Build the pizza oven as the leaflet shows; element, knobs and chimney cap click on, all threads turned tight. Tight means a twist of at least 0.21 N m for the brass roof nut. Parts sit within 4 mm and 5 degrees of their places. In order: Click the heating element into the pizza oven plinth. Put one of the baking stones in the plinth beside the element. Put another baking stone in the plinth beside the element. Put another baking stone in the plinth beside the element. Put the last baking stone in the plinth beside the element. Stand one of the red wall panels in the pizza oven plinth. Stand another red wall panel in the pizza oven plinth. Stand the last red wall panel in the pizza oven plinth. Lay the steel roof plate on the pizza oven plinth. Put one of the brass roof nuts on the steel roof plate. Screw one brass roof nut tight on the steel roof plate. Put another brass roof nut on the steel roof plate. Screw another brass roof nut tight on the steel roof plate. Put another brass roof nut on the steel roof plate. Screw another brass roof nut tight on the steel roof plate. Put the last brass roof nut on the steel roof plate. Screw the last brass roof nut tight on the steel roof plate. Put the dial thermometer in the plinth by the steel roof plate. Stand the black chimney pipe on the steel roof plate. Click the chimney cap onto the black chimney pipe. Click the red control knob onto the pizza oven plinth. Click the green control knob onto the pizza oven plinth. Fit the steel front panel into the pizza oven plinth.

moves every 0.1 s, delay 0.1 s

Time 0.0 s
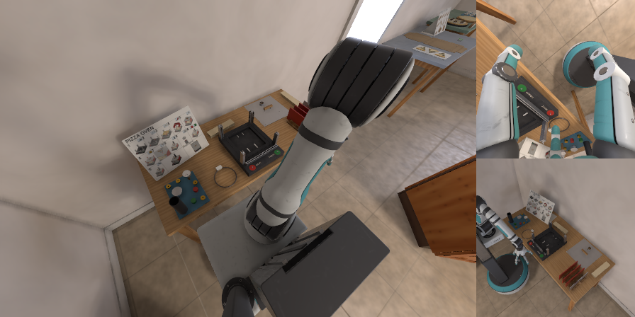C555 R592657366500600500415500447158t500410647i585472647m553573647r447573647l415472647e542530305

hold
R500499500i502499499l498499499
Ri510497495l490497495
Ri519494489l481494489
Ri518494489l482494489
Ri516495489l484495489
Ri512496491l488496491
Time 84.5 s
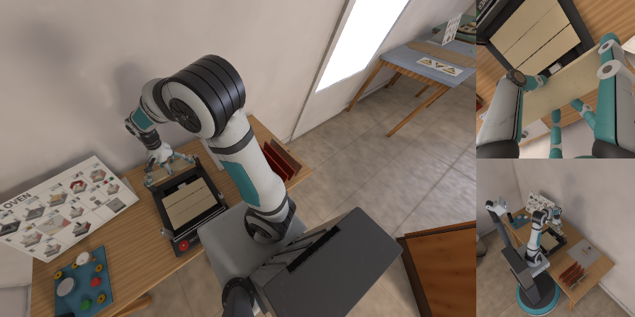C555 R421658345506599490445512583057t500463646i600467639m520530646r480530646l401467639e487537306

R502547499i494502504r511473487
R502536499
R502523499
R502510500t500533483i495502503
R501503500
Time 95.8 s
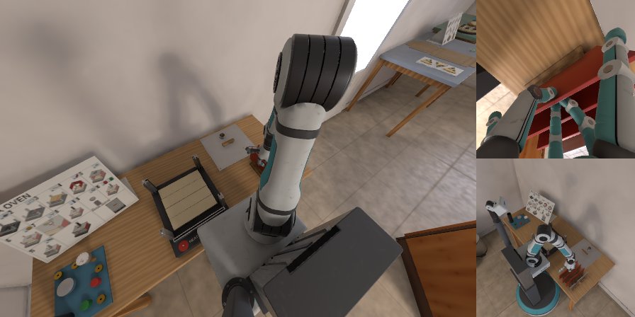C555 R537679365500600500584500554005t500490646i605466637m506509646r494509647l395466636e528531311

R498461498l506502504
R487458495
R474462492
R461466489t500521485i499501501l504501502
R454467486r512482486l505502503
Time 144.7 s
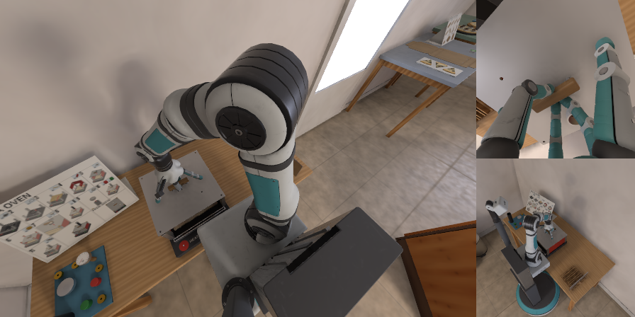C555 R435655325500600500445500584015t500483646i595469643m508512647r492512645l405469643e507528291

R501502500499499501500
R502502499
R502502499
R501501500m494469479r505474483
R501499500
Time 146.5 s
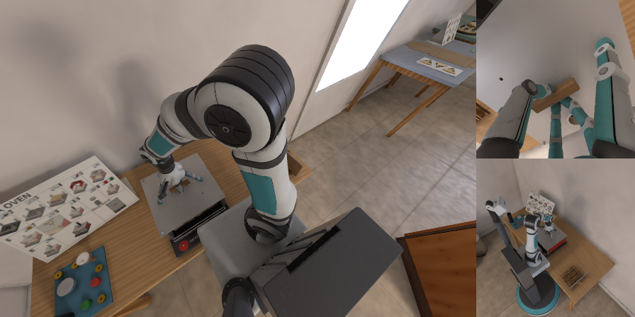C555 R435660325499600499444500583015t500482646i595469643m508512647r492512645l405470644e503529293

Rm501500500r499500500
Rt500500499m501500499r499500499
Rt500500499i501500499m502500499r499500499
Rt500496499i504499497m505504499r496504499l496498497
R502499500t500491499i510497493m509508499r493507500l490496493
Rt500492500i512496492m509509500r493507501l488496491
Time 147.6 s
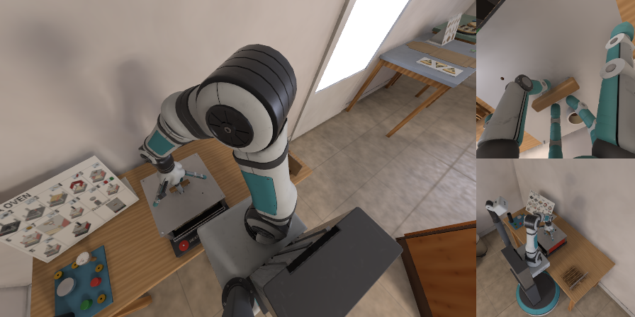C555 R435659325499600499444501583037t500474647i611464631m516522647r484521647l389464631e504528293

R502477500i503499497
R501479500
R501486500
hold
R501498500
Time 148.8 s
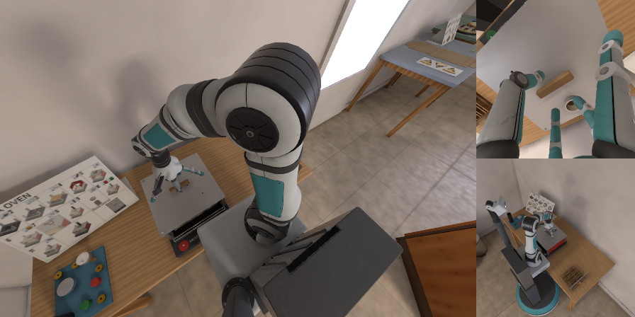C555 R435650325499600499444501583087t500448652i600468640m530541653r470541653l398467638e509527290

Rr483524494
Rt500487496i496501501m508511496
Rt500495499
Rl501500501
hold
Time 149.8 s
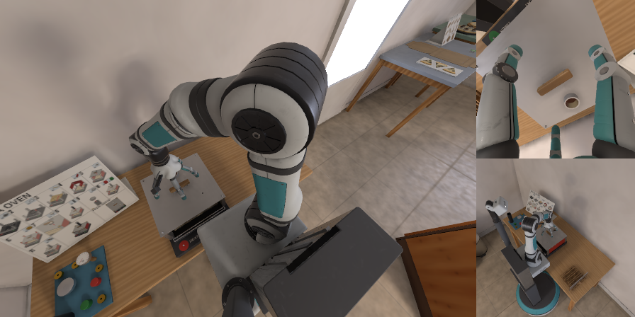C555 R434646325499600499444501583158t500411647i584473647m552572647r448572647l415473647e511527289

R474477491500493500500t500510500i490503500m494492500r506492500l510503500
R462488488500490500500t500510500i490503500m494492500r506491500l510503500
R453501485500486500500t500507500i490503500m494492500r506491500l510503500
R449509484500483500500t500506500i490503500m494492500r506492500l510503500
R447512483500481500500t500505500i489503500m494492500r506492500l510503500
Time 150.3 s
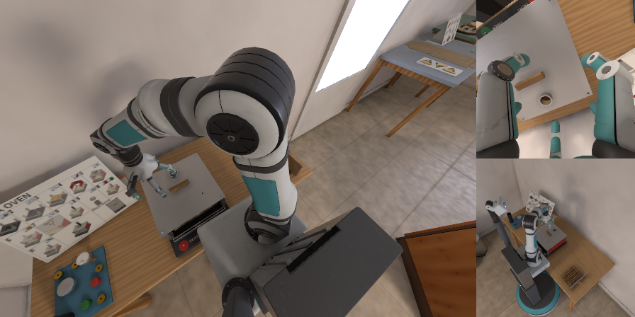C555 R415639319500600499430501571132t500425647i570477647m543560647r457559647l430477647e503528290

R446513483500480501500t500506500i489504500m494492500r506492500l510503500
R446513482500480501500t500507500i489504500m494491500r506491500l510503500
R446512482501479501500t500508500i489504500m494491500r506491500l510503500
R446512482501479501500t500508500i489503500m494491500r506491500l510504500
R446512482500479501500t500508500i489503500m493491500r507491500l511504500
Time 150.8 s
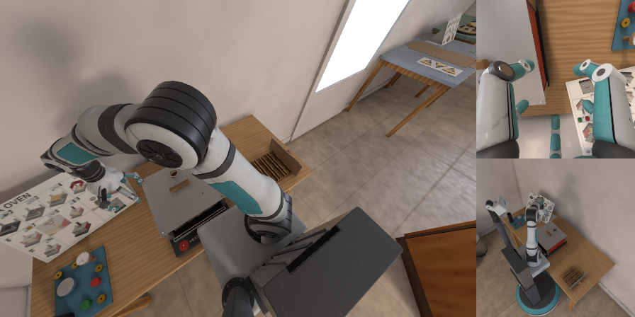C555 R386646310501600500408501540105t500435647i554483647m535547647r466547647l445482647e479539292

R446512482500480501500t500508500i489504500m493491500r507491500l511504500
R447512482500482501500t500508500i488504500m493490500r507490500l511504500
R451511484500485501500t500509500i488504500m493490500r507490500l511504500
R457509486500488501500t500510499i488504499m493490499r507490499l512504499
R468506489500491501500t500511499i489504499m493490499r507490499l512503499
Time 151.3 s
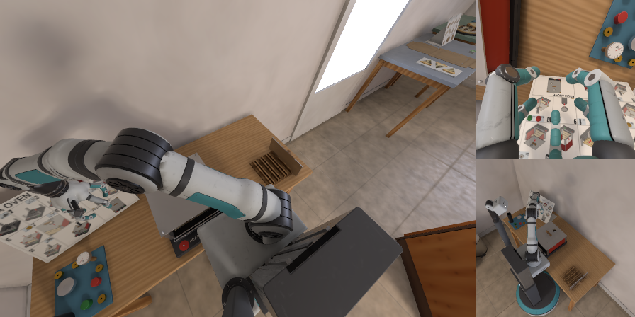C555 R357653301501600500400501508074t500448647i537488647m525534647r475533647l460488647e456558291

R479504492500494501500t500511500i490503500m493490500r507490500l512503500
R489501496t500512500i496501500m497496500r503496500l505501500
Rt500512500i496501500m497496500r503496500l505502500
Rt500511500m498497500r502497500l503501500
R501499500500500501500t500503499i494502498m496495498r504495498l506502498
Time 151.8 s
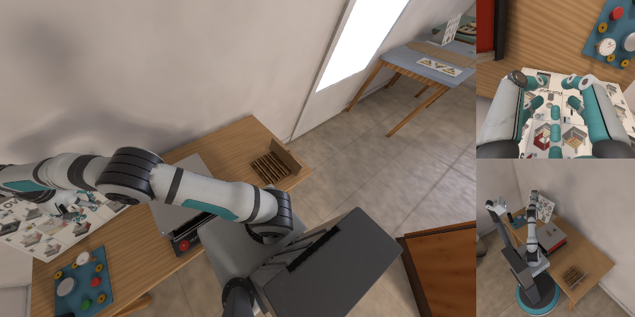C555 R349655298501600500400501501047t500466647i527491646m518524647r482524647l472491647e448570290

R501499500t500513494i479507490m486481489r514481489l522507489
Rt500502500i500500501m499499500r501500500l501500500
Rt500502501
Rt500497502i506498503m504505503r496505503l494498503 B499503500
Rt500500501i505498501m503505502r496504502l494498502 B497508500
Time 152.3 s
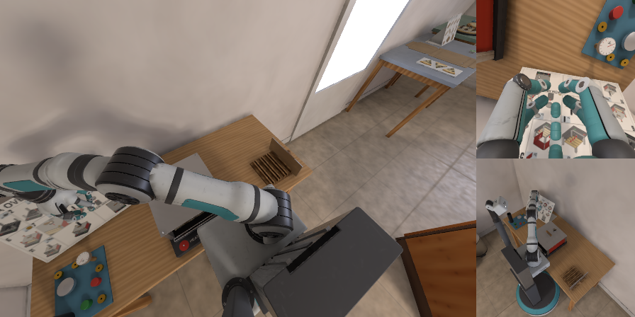C555 R348655298500600500400500501033t500473646i522493646m514519645r487519645l478493645e448570290

Ri503499501r498502501l497499501 B494515500
Ri503499501 B491521500
B488528500
B486533501
B484537501
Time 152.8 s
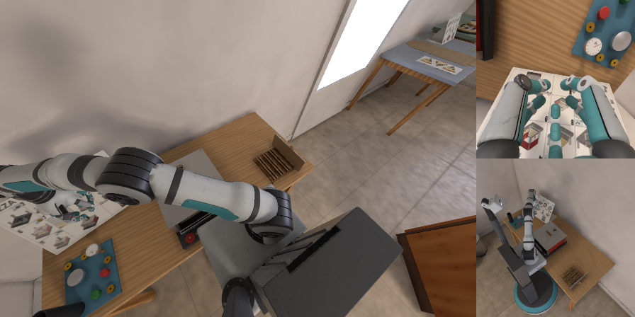C555 R348655298500600500400500501037t500473646i525492647m515522646r484521646l475492646e449570291

B483540500
B482543500
B481544500
B480545501
B481544501
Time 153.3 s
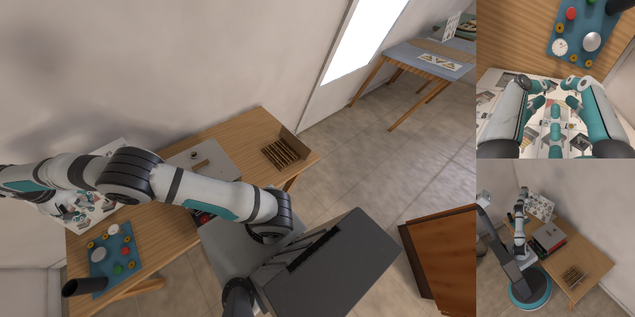C555 R348655298500600500400500501037t500473646i525492647m515522646r484521646l475492646e450570292

B482543501
B483540500
B484537500
B486532500
B489527500
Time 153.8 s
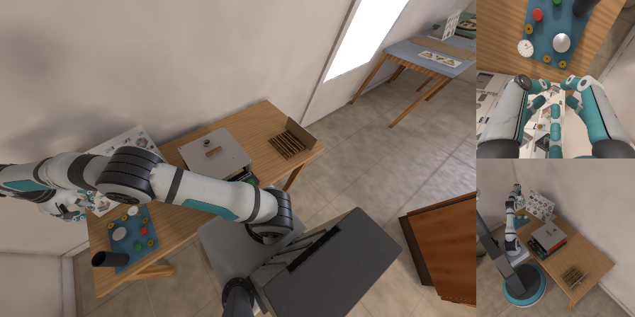C555 R349655299500600500400500501037t500473646i525492647m515522646r484521646l475492646e449570292

B491521500
B494515500
B497508500
hold
hold
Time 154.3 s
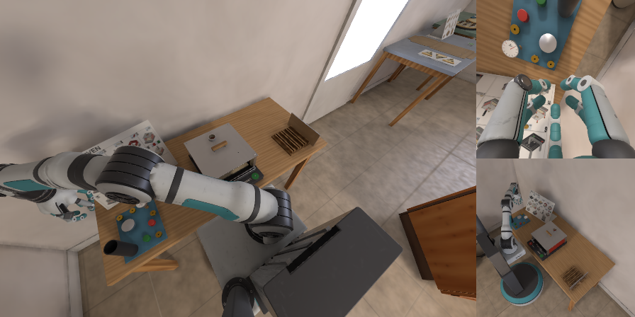C555 R349655299500600500400500501037t500473646i525492647m515522646r484521646l475492646e449569290

R502505500
R503513500
R505526501
R506537503
R507545505
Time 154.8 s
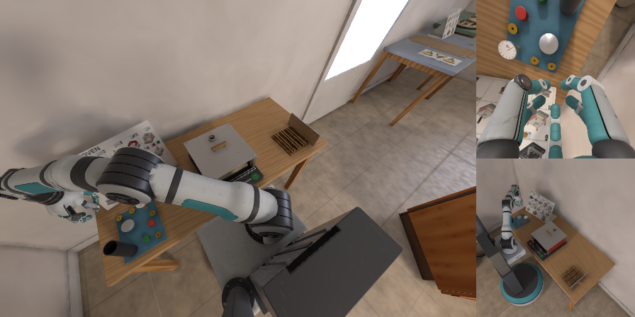C555 R350663299500600500400500501037t500473646i525492647m515522646r484521646l475492646e447571290

R507546505
R506537504500501501500
R505525502
R503511500
R502503499
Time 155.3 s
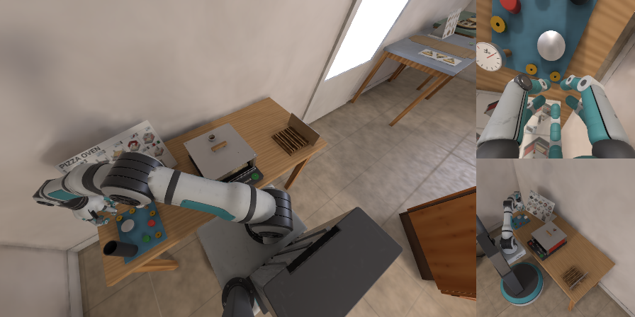C555 R352683301500600500400500502038t500473646i525492647m515522646r484521646l475492646e445577291

hold
R502499500
hold
hold
hold
hold
R501498499
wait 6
R502504499
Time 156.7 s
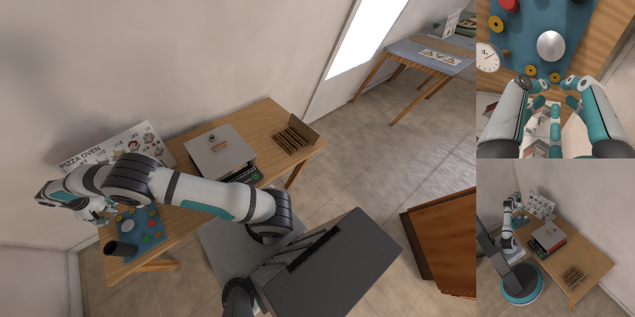C555 R352684301500600500400500502038t500473646i525492647m515522646r484521646l475492646e444577291

R503511499
R503522500
R502530500
R502531500
R502526500t500501500i498501500m500499500r501499500l501501500
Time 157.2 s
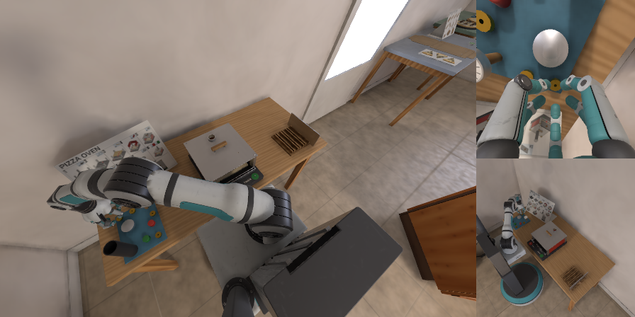C555 R352694301500600500400500502038t500473646i525492647m515522646r484521646l475492646e442582291

R502518500t500504500i495502500m498496500r503496500l504502500
R502512500t500504500
R501505499t500504500i495501500m497496500r503496500l505501500
Rt500504500i496501500m497496500r503497500l505501500
Rt500501500i498501499m499499499r501499499l502500499
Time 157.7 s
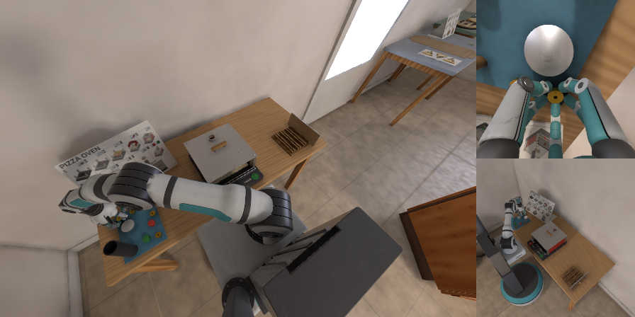C555 R353702301500600500400500502028t500478646i520493647m513518647r487517647l479493647e441587292

Rt500504498i493503496m496494496r505494496l507502496
R502497500t500509495i486505492m492490493r508488492l513504492
R501492500t500512494i483506490m490487491r511485490l516506491
R501484501
R504473503500498500500t500510495m492489493l515505492
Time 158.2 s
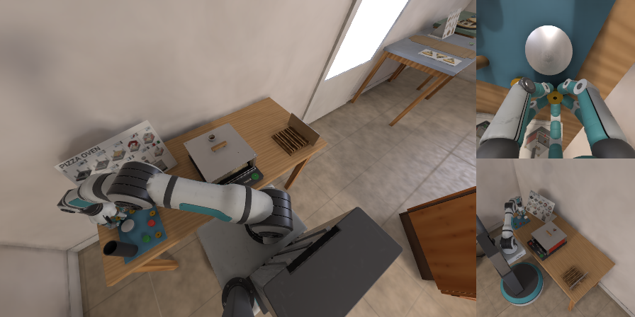C555 R353700301500600500400500501022t500481645i518494645m510515644r489516645l482494645e441587292

R508463507500496500500t500506497i490503495m496493496r506491495l510503495
R517461518500492500500
R526464529500487499500
R532469538500481499500r506490494
R535472541500477500500t500507496i488505493m494491495r507489493l512504494
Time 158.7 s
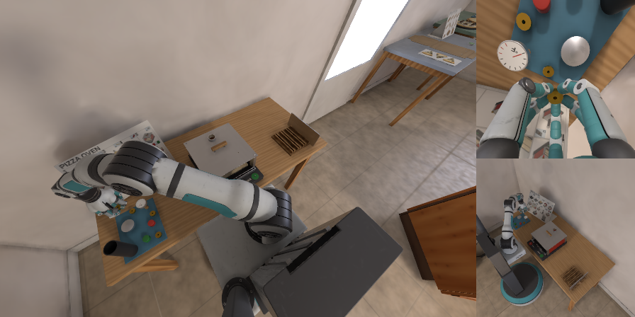C555 R361683310500600500401500486022t500480645i518494646m511515645r489516645l482494645e448572295

R537474543500474500500t500509496i486505492m493490494r508487492l514504493
R538474543500472499500t500510495i484506491m492489493r509486491l515505492
R538475543500469499500l515505491
R538475544500468500500i485506491
R539475544500467500500m493489493
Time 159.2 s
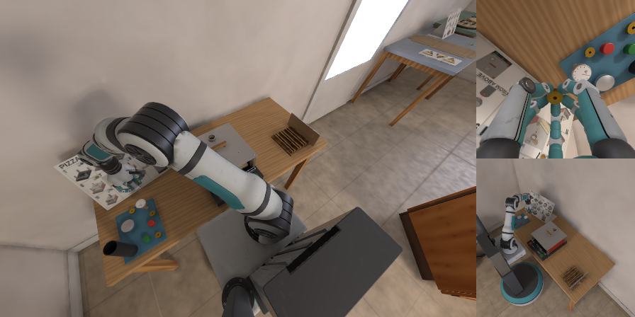C555 R380670334500600500421500438022t500481645i517494645m510514645r489515645l482494645e462555304

R539474544500466500500
R538474543501466499500
R538475544501467499500
R538475544500467500500
R538475544500468500500
